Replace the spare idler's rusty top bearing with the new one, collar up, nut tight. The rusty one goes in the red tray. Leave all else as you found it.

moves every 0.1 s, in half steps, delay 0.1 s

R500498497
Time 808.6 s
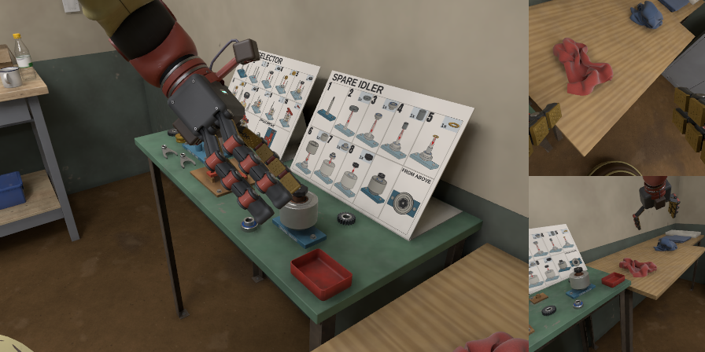C528 R504566355563567460480465409132e423444321

R501500504508506497497
R500502517521514494495
R501504527528518491500
R502506529531520491493
R502506529531522491500
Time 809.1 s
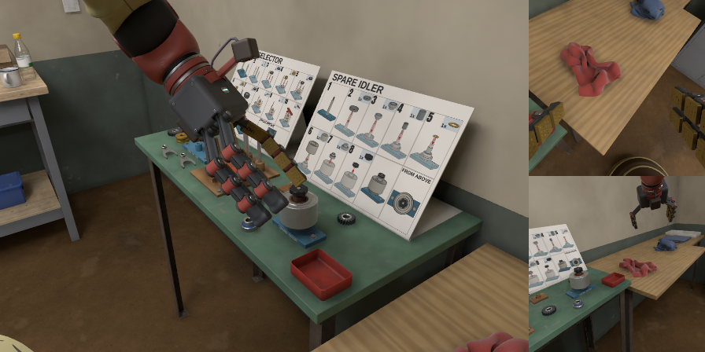C528 R505567360562570464469480407126e423444322

R505504529532524493497
R503504530532524493500
R505504529532524493497
R502504529531526494500
R502504529531526494497
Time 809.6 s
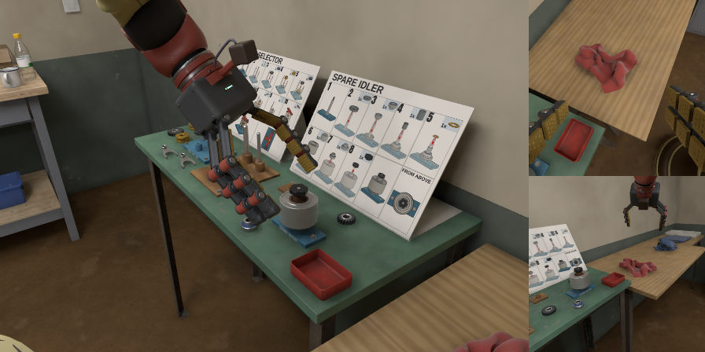C528 R505569368560575471448508415118e424445323

R505504529529526495500
R503504528529526495497
R503504528530526497500
R503504528529528498497
R505504529529528498500
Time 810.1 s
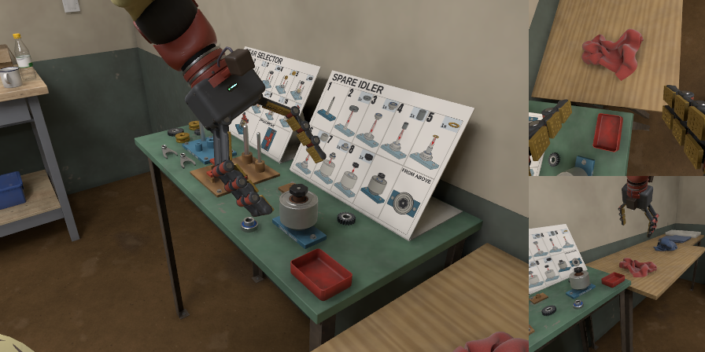C528 R506571376556580477430531436112e425446326

R505502529529528498497
R503502528526530498500
R503502528527530499500
R505504529526530501500
R505502529526530501495
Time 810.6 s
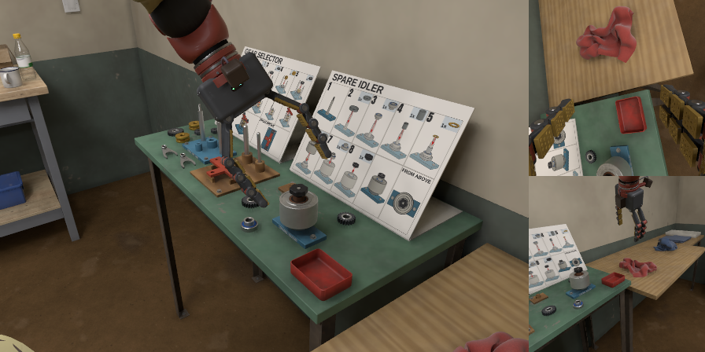C528 R507572385551584482417544466107e428447329

R503502528526532501500
R505502526526532501495
R505502526523532500500
R505502529523532500500
R505504529524532502500
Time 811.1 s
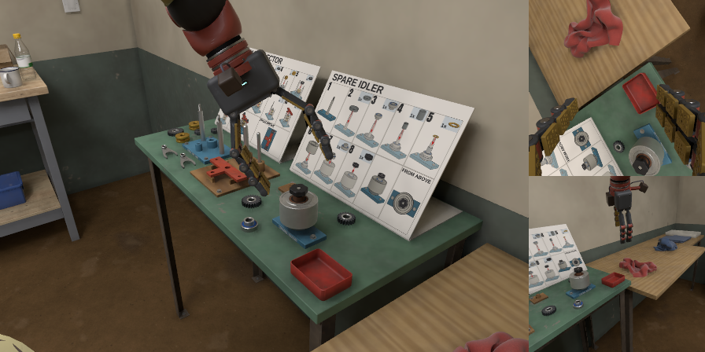C528 R508573393546587486412547501099e430448332

R505504529522532503495
R505502526522534503500
R503502528522534503495
R505502526521534504500
R505502526518534504500
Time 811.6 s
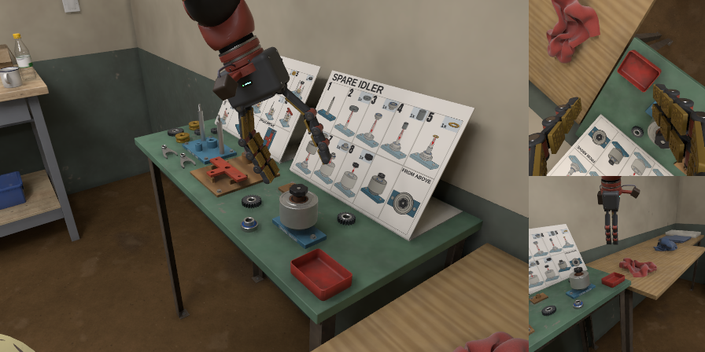C528 R509575401541591490417541537091e433451336

R505502526518534504500
R503502528518534504495
R503500528518536504500
R503502528518536504496
R505502526518536504500
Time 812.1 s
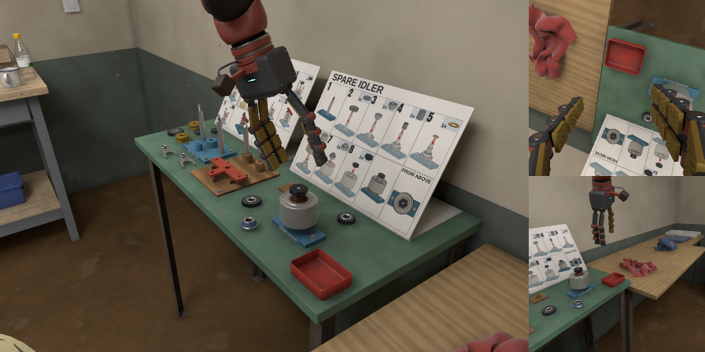C528 R510576409534594493433530568085e437453340

R505502526516536505497
R505502526515536506500
R505502526515536506497
R505502526515538506500
R504502525515538506500
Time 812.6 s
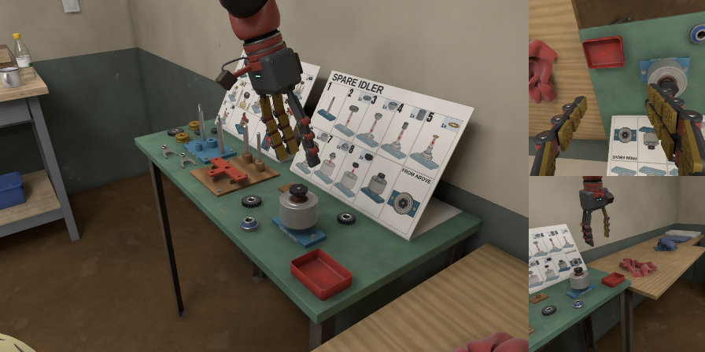C528 R512577417528596495458517589078e441456345

R505502526514538505500
R504504525512538506495
R503504528512538506500
R505504526510538507496
R504504525510538507500
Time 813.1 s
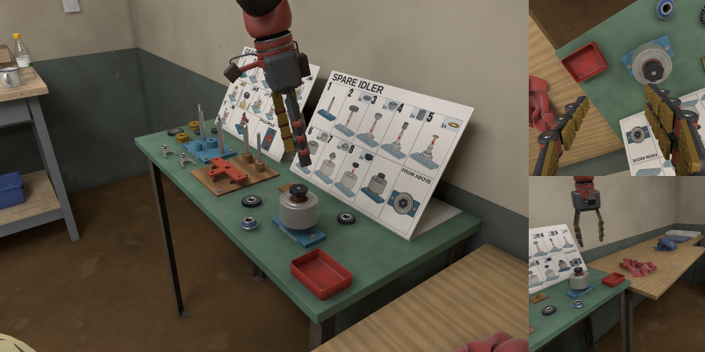C528 R512579423522598497488506599073e445460350

R504506525510538507500
R504508525509538506497
R505510524508538507495
R504510525508538507500
R503512520508538507497
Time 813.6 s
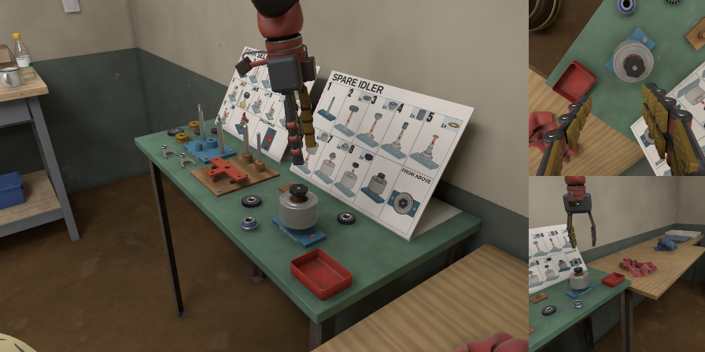C528 R514582431514599498526498597066e449465355

R503514520508538507500
R502514519506540508500
R502516516506540508500
R502520516505538506495
R501522512505538506500
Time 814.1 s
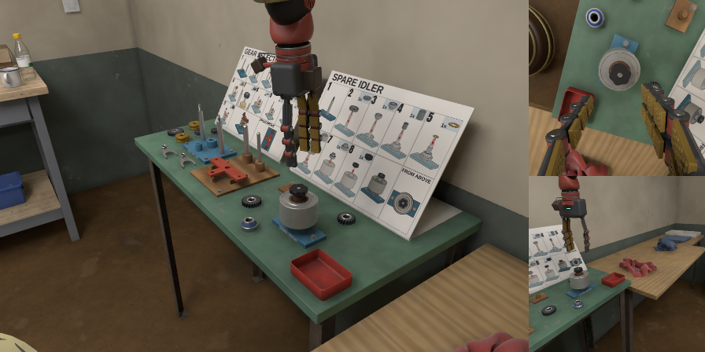C528 R514586437507600499558497581062e454471360

R502522509503540508496
R501522504503538508500
R501522502502536506500
R499516498501526504500
R500506497501512502500
